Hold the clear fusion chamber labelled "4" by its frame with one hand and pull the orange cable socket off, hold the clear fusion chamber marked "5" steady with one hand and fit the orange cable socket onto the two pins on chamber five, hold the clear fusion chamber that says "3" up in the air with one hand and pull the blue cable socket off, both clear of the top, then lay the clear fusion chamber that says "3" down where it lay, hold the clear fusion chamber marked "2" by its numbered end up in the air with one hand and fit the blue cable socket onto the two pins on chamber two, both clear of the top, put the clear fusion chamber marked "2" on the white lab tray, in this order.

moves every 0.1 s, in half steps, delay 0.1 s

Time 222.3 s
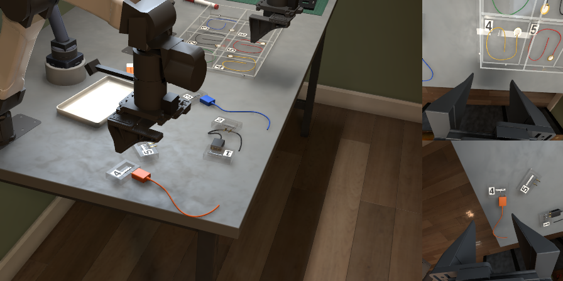C533 R471661492498600502547500588075 L541662623498600500547501588075

hold
R500500500500518500500 L496500493499500501500
R500500500499546501500 L488500481494500505500
R500500500499582501500 L475500461485502511500
R500500500499610501500 L459502434477504516500
R499500499497628503500 L446502411471504521500
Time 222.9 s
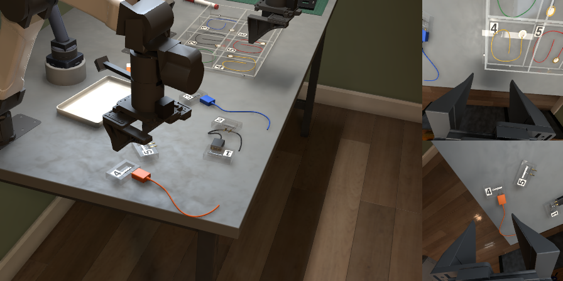C533 R471661492498600502571500570075 L538662619494600495548507588075

R499498499497636503500 L436502396466506525484
R500498500496638501500 L432502392466506528500
R500498500496638501500 L430500393465506529482
R496506501497618500500 L430500390463504528500
R488518505497586500500 L430500390463504528490
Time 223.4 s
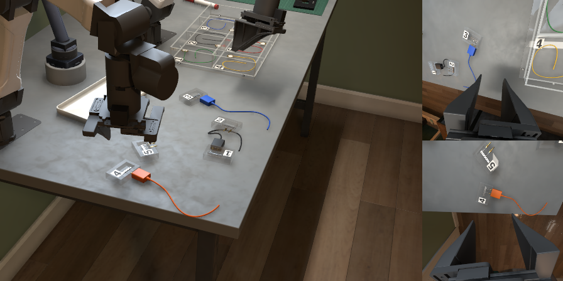C533 R471661492498600502598503478075 L525662597476593472547537580044

R475540514497556500500 L433500391463506528500
R464560522497538500485 L436502396466506528500
R458566522496528501500 L446502414472504523500
R464556519497520500500 L456502434479502516500
R475538512497512500500 L472502458488502511500
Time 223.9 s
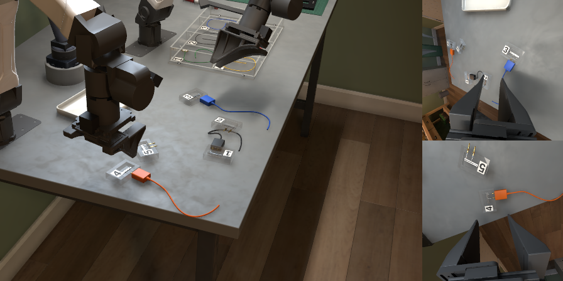C533 R466671496498600501583502444060 L511661577459577452541563566034

hold
hold
L500504494499500501500
hold
R499512499
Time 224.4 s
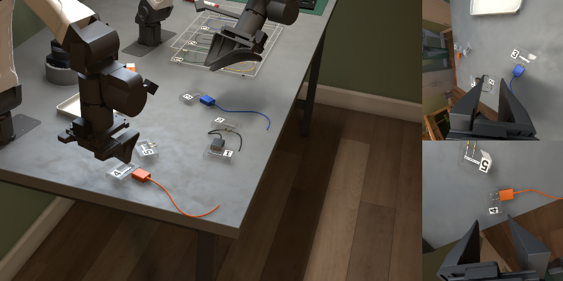C533 R464675497498600500581502441060 L509661573456574450539567564034

R499532496
R500550494500502500500
R502562493
R502560493500502500500
R500548497
